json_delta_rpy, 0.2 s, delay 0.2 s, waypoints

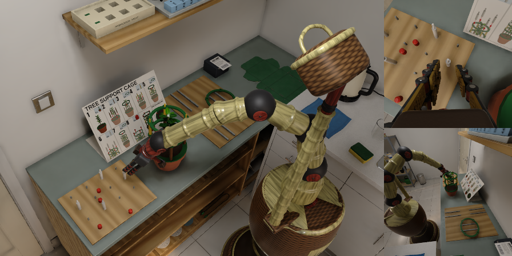R 495 593 121, 39 32 -86, 64 -77 0, 32. Camera -411 935 1463, 54 -39 -75, -53 -85 6

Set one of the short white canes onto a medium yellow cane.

{"arm": {"position": {"x": 24.3, "y": 20.1, "z": -55.0}, "rotation": {"roll": 0.0, "pitch": 0.3, "yaw": -0.3}}}
